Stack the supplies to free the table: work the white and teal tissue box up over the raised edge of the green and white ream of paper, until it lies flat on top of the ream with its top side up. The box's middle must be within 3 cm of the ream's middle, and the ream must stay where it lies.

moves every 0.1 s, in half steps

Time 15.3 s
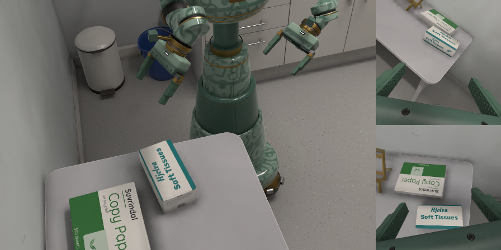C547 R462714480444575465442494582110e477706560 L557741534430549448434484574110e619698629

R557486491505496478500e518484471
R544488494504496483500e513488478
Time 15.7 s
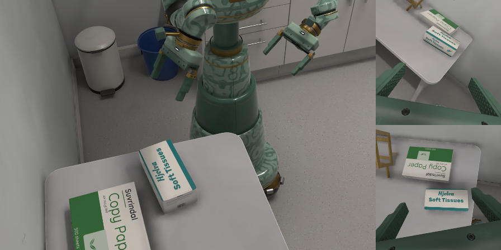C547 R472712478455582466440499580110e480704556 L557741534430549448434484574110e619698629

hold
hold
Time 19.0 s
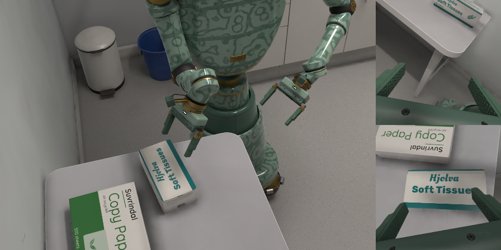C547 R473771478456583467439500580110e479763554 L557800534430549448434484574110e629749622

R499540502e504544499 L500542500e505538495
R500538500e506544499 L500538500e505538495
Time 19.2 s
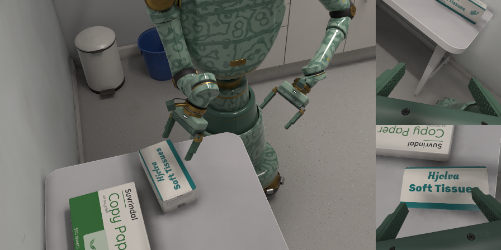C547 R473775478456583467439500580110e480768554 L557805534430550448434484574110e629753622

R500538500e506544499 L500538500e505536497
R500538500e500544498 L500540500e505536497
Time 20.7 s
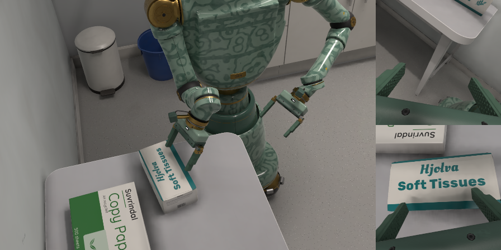C547 R473787478453584472448500586110e483781551 L557815534430549448434484574110e631765621

R502520501501526498500
R500520502502516500500
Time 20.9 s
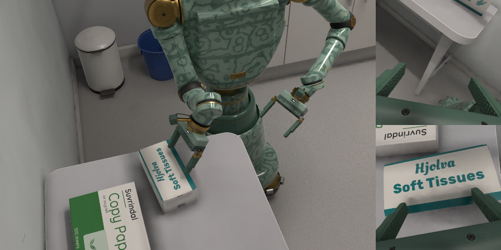C547 R474789478451584477457500590110e484781549 L557815534430549448434484574110e631765621

R500520502e493504504
R498518500e489506507
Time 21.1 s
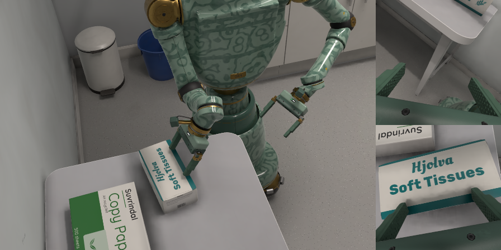C547 R474792478451585479460499592110e483781550 L557815534430549448434484574110e631765621

R498516500e492504508
R500514500e496504507
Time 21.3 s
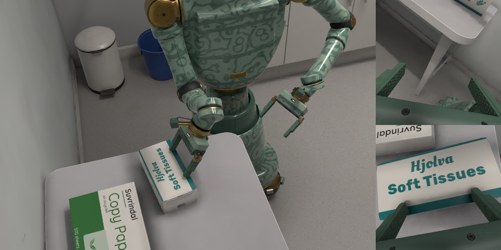C547 R474793478451584479460500591110e483781550 L557815534430549448434484574110e631765621

R500516500e497504505
Re495504505
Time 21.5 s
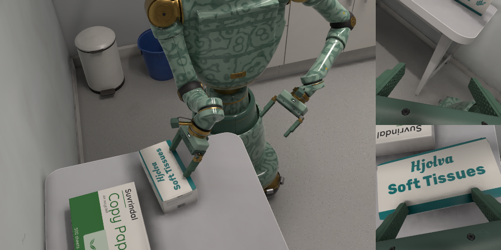C547 R474793478450584478460500592110e483781550 L557815534430549448434485574110e631765621

hold
hold
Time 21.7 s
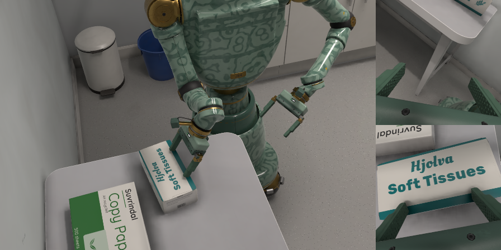C547 R474793478450584478460500592110e484781551 L557815534430549448434485574110e631765621

R500512482e499498488
R501508461e506490472
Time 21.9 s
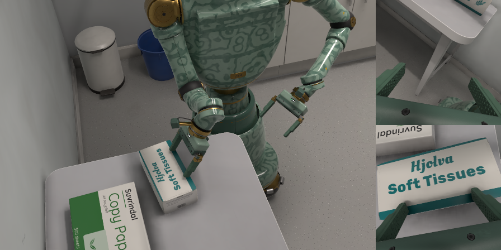C547 R474793477450584478460500592110e484781550 L557815534430549448434485574110e631765621

R504508437501500498500e496484449
R505508423501502498500
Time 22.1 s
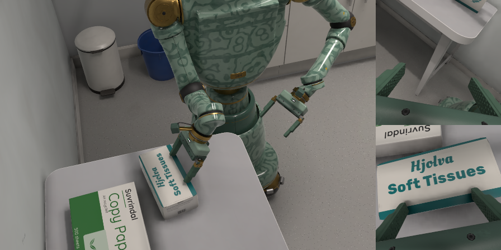C547 R474793471451584479460500592110e485779544 L557815534430549448434485574110e631765621

R506508419501504498500
R504508419500504498500
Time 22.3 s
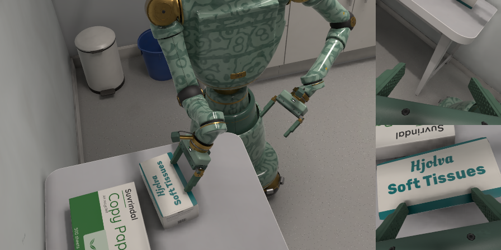C547 R475793462450584480462500592110e483775536 L557815534430549448434485574110e631765621

R504508419500506498500
R502508419500508498500
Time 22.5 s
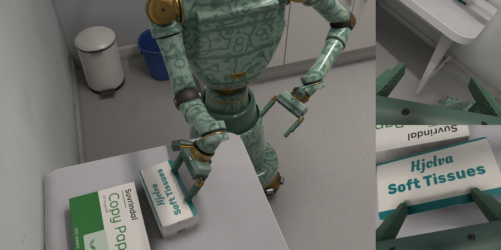C547 R475793453450584481464500593110e481771528 L557815534430549448434485574110e631765621

R502508428500510498500
R500508438500510498500
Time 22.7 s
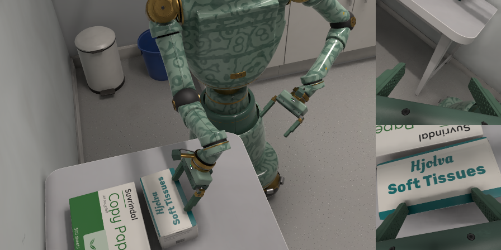C547 R476793445449584483468500595110e481765520 L557815534430549448434485574110e631765621

R499508453500508498500
R498508466500506500500
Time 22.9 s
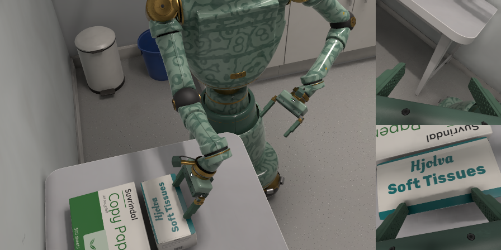C547 R476793440449584485471500596110e482760515 L557815534430549448434485574110e631765621

R499508480
hold
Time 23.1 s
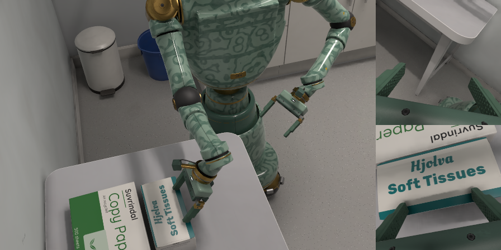C547 R476793438448584486473499596110e482757513 L557815534430549448434484574110e631765621

hold
hold
R498514500
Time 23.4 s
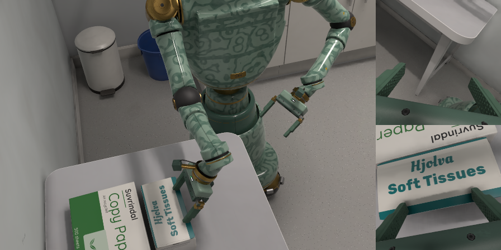C547 R476793438448584486473500596110e482757513 L557815534430549448434485574110e631765621

R500516500
R506516501499500504500
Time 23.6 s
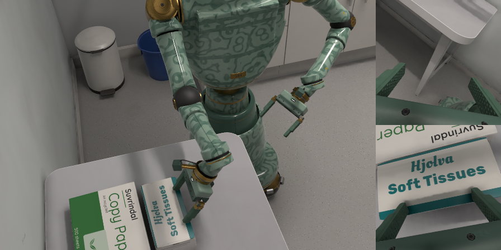C547 R476793438447584485473499596110e482757513 L557815534430549448434485574110e631765621

R515514503496500511500
R526512506496500517500
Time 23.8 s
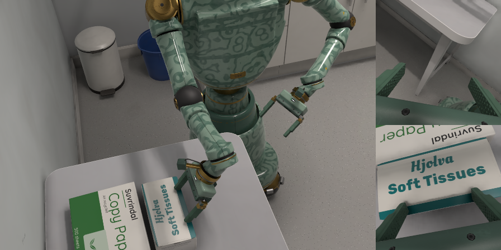C547 R477793438442580484473499596110e484757513 L557815534430549448434485574110e631765621

R533512509495500522500
R533514511494500526500
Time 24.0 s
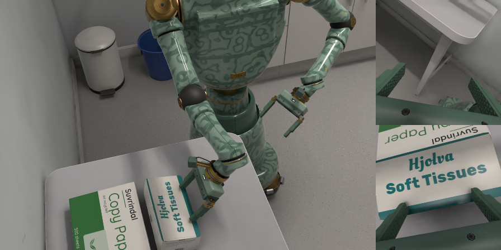C547 R481793439434573482473500596110e487757514 L557815534430549448434485574110e631765621

R533516509492498529500
R529518508494498528500
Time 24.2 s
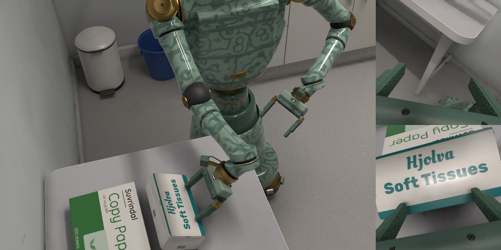C547 R485794440427565480473500596110e490756515 L557815534430549448434484574110e631765621

R522518507495498524500
R505512503497498513500
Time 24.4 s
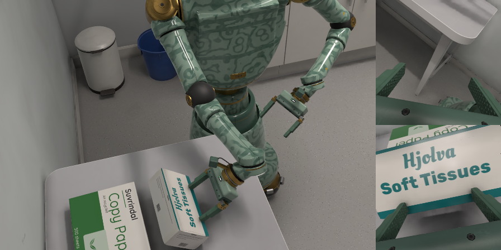C547 R487796441422558478473499596110e493753514 L557815534430549448434484574110e631765621

R489502496
R480500494500500500500
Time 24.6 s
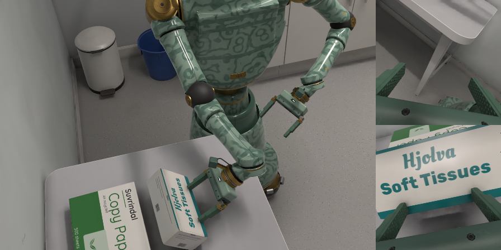C547 R485796440422558478472499596110e493754514 L557815534430549448434484574110e631765621

R478500495
R480502494
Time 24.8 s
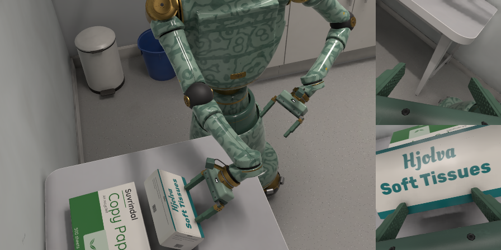C547 R483796439421558478473499596110e492754514 L557815534430549448434484574110e631765621

R480500494500498500500
R478500495
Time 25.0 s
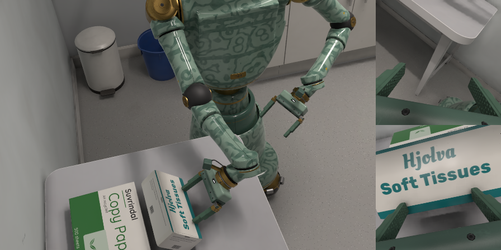C547 R481796439422558477472499596110e490755514 L557815534430549448434484574110e631765621

R478502495
R480502494
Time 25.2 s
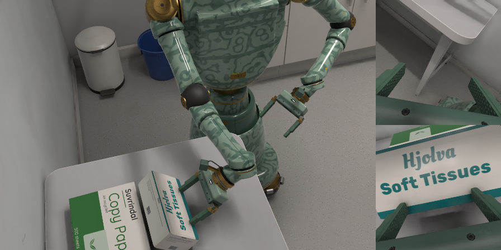C547 R479796438422558477472499596110e489756514 L557815534430549448434484574110e631765621

R481500496
R483494498
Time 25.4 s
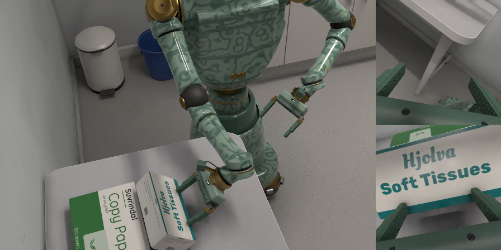C547 R477796438422558477472499596110e488756514 L557815534430549448434484574110e631765621

R487488497e485504497
R494484499e489500496
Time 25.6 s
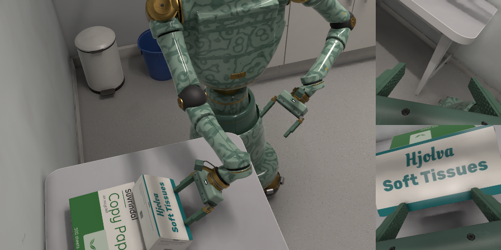C547 R476794437422558477472499596110e487757514 L557815534430549448434484574110e631765621

R500482500
R502488501
